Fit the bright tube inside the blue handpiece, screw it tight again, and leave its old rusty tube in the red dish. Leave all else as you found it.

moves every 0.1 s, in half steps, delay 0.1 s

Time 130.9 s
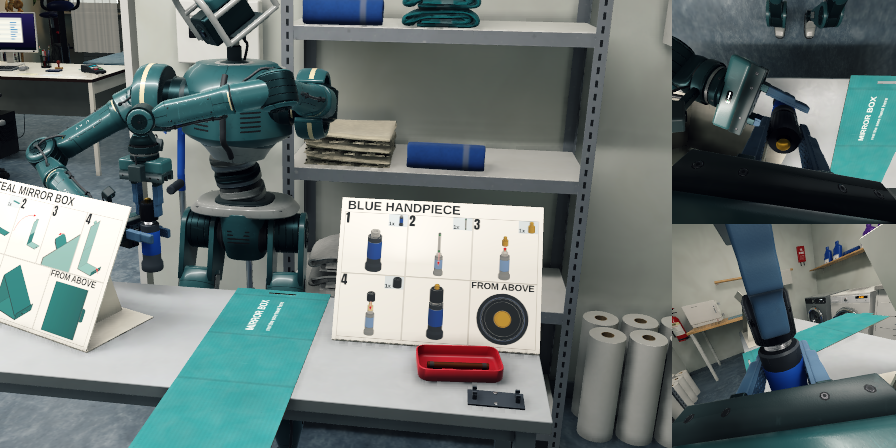C518 R404645669584501445445499416042e312619753 L396632673501600500584499446038e469564681

L500502500502608502500
L500500500501608504500
L500500500502610502500
L500500500502610502500
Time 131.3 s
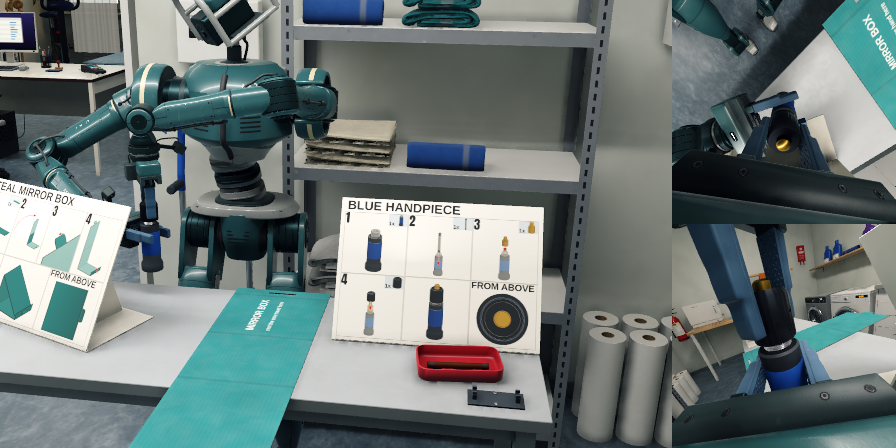C518 R404645669584501445445500416042e312619753 L396632673501600500531499405038e470566680

L500502500502608502500e505510497
L500502500502608502500
L500500500502608502500
L500500500502608502500
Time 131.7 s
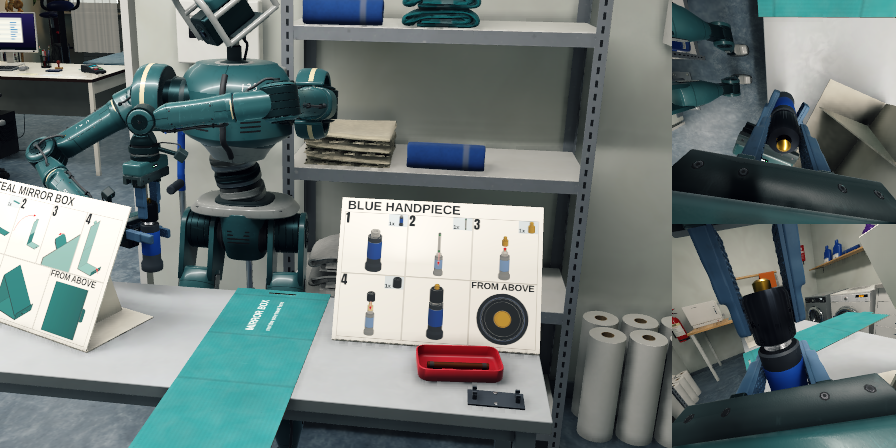C518 R404645669584501445445500416042e312619753 L396632673500600499454500411038e471569680

L500500502502608500500
L500500502502608500500
L498502502502608500500
L500500500502608500500
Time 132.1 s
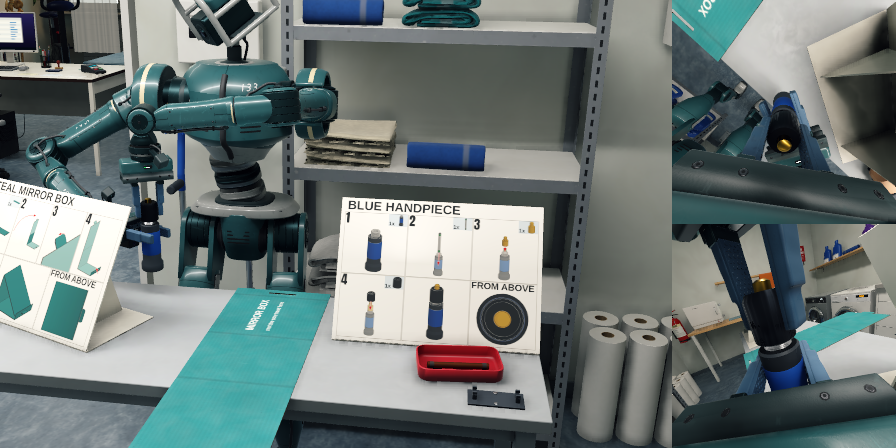C518 R404645669584500445445501416042e312619753 L396632673500600499402500480038e471572679

L500500502502610500500
L500500502500610500500
L500502502500610500500
L500500502500608498500
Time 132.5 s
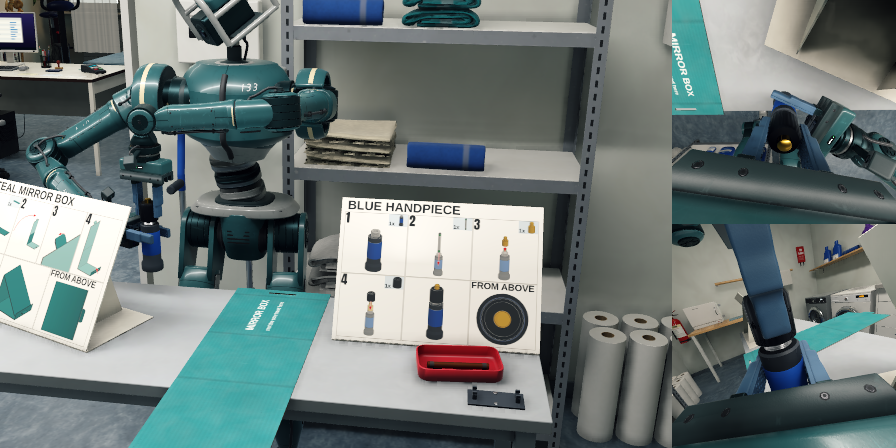C518 R404645669584500445445501416042e312619753 L396632673499600499417500556038e471574679

L500500502500600498500
L500502500500564498500
L500502500502526498500
hold
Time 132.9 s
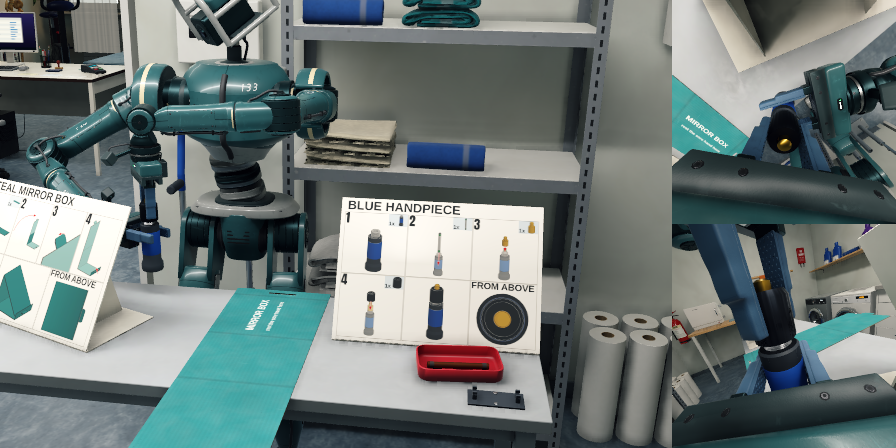C518 R404645669584499445445501416042e312619753 L396632673499600500461500592038e471575679

hold
L500500502500500498514
hold
hold
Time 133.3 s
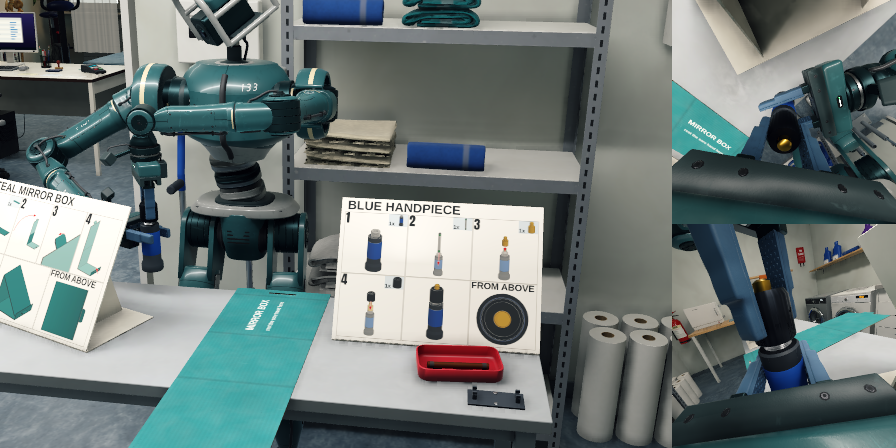C518 R404645669584500445445501416042e312619753 L396632673500600500462500592043e471575679

hold
L502498500500492500500
L502496500500454500500e504488501
L502496500500414500500
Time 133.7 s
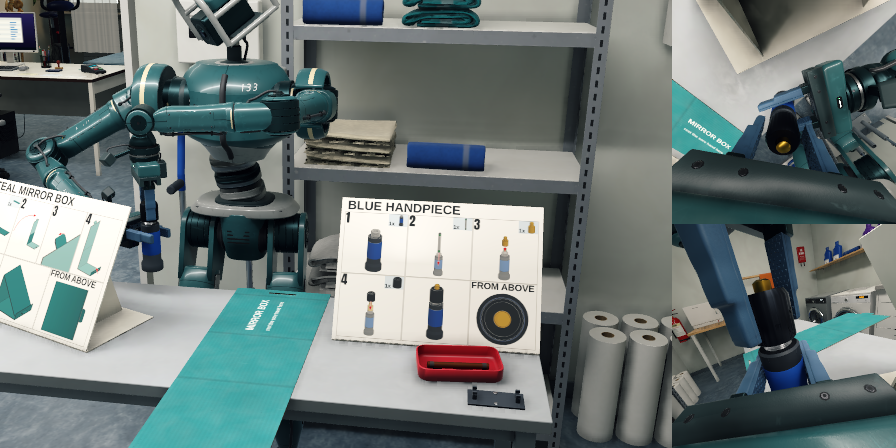C518 R404645669584500445445500416042e312619753 L396632673500600500457500590052e471574679

L500494502500394500500
L500494500498390500500
L500494500498390498500
L502496502500390500500
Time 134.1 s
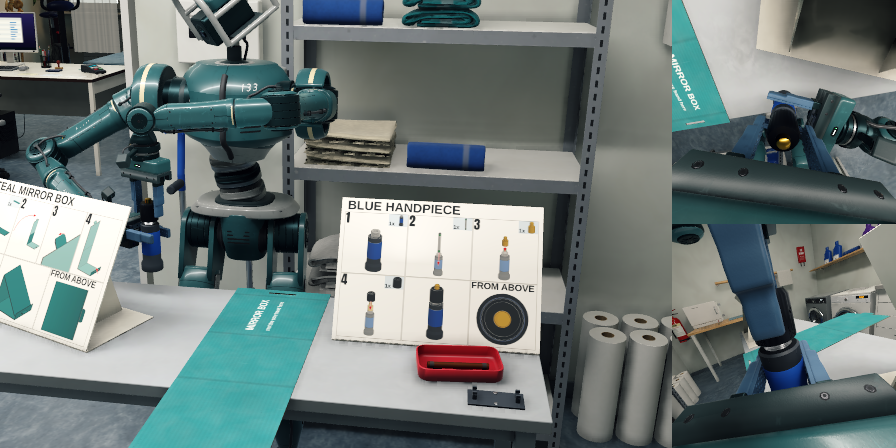C518 R404645669584500445445500416042e312619753 L396631673500600499406500535052e471572679

L502496502500388500500
L502498500500390500500
L500498500500390500500
L500500500500390500500
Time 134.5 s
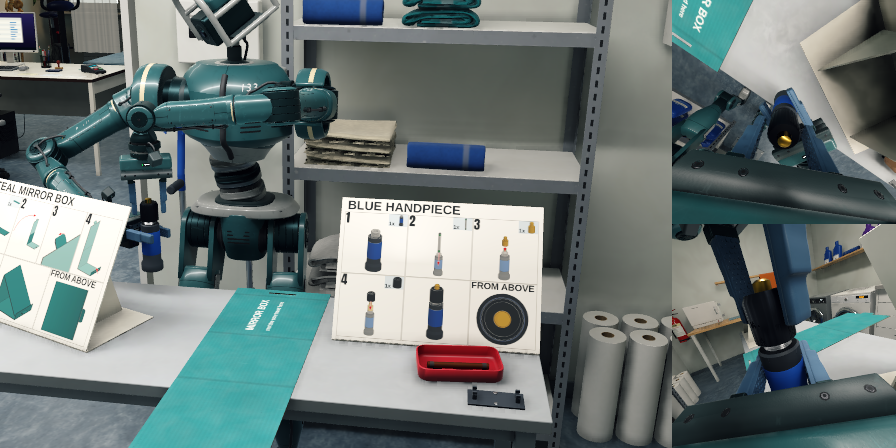C518 R404645669584500445445500416042e312619753 L396631673500600500410500457052e471570679

L500500500500390500500e497482504
L500500500500388500500
L500498502500388500500
L500500502500390500500
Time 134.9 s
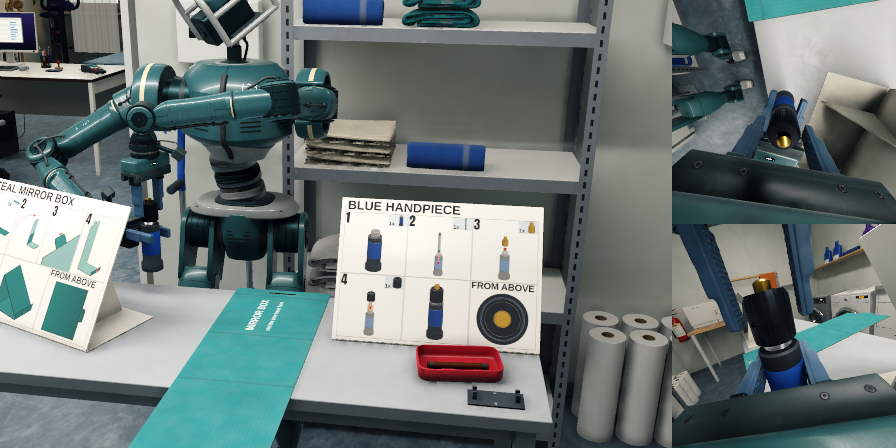C518 R404645669584500445445500416042e312619753 L396631673500600500469500405052e471567680

L500500500500390500500
L500500500500390498500
L500500500500390498500
L500498502500390500500
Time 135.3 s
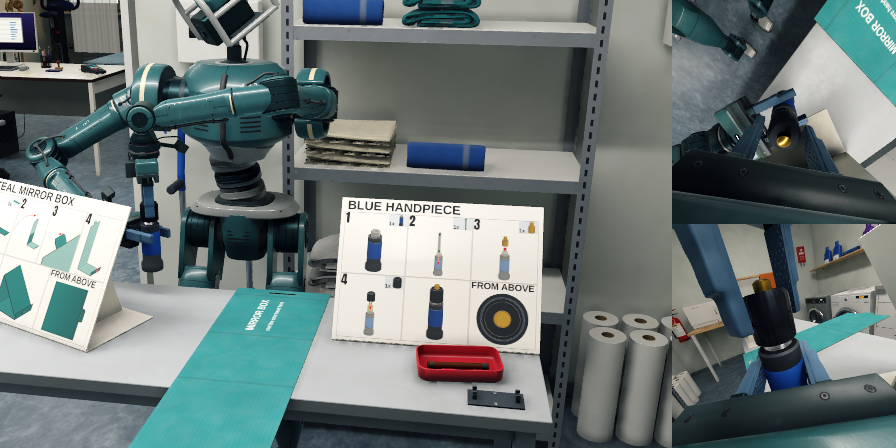C518 R404645669584500445445500416042e312619753 L396631673500600500547500412052e470564681

L500498500498390500500
L500498500500390500500e497478508
L500500500500390500500
L500500500500390500500
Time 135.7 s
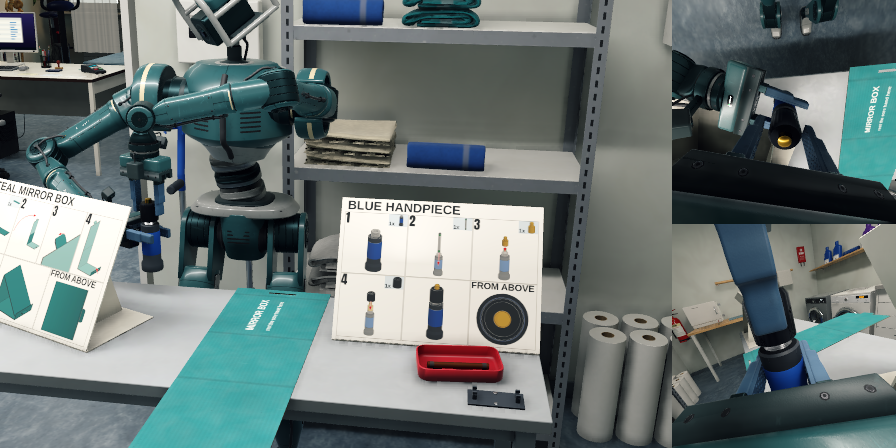C518 R404645669584500445445500416042e312619753 L396631673500600500593500463052e469561682

L500500502500390498500
L500498502500388498500
L500498500500390500500
L500500500500390500500
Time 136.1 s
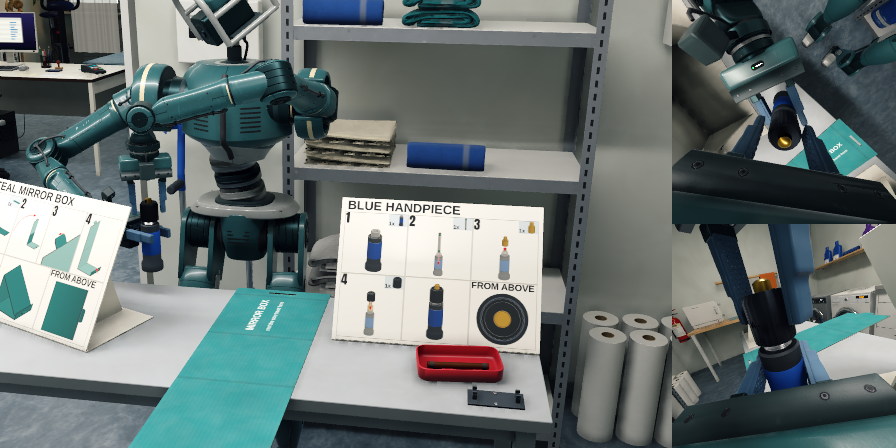C518 R404645669584500445445500416042e312619753 L396631673500600500591500541052e468557683

L502500500500390500500
L500500500500396500460
L500500502500434500460
L500500502500476500460
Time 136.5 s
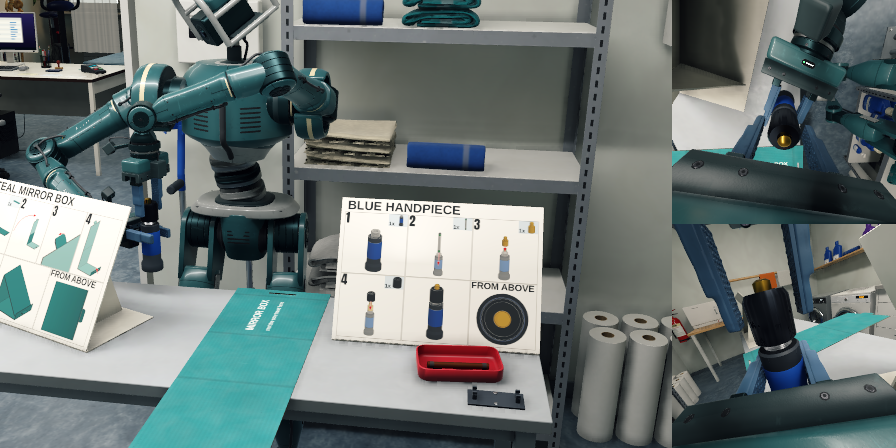C518 R404645669584500445445500416042e312619753 L396631673500600500534500594049e467553685

L502498500500496500460
L502498500500508500500
L500500500500546500500
L500500500500586500500
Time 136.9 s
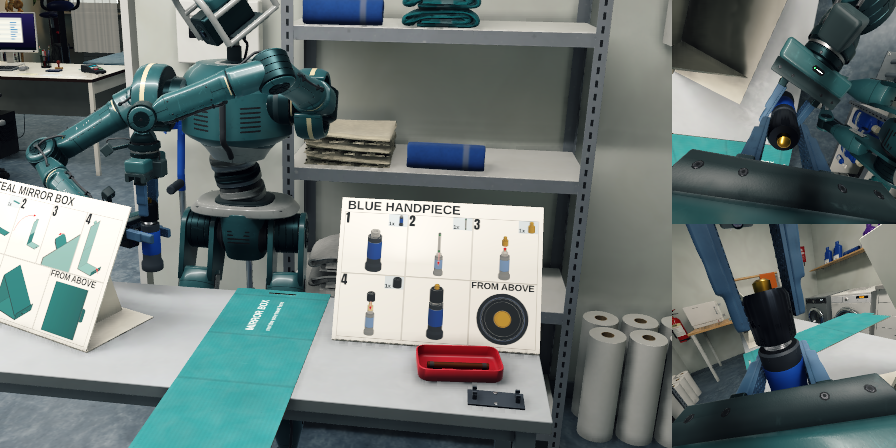C518 R404645669584500445445500416042e312619753 L396631673499600500529500596038e467553685

L502500500500606500500
L502500500500610500500
L500500500500610500500
L500500500500610500500
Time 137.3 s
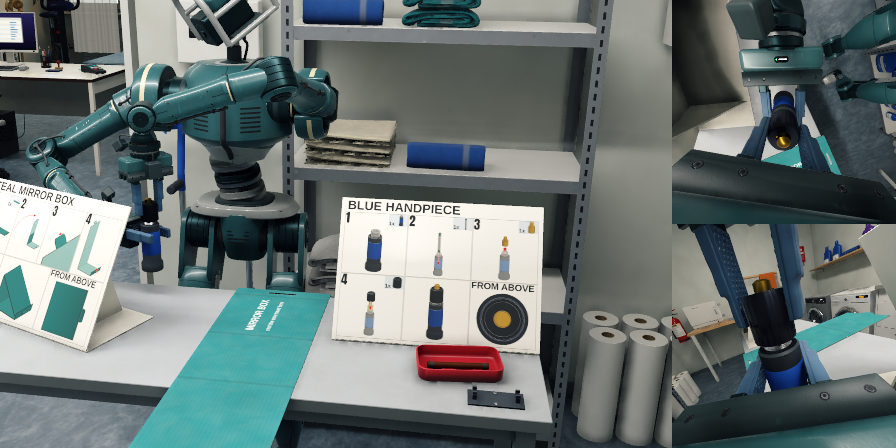C518 R404645669584500445445500416042e312619753 L396631673500600500587500549038e469558683

L500500500500610500500
L500500500500610500500
L500500500500612500500e503512496
L500500500500610502500
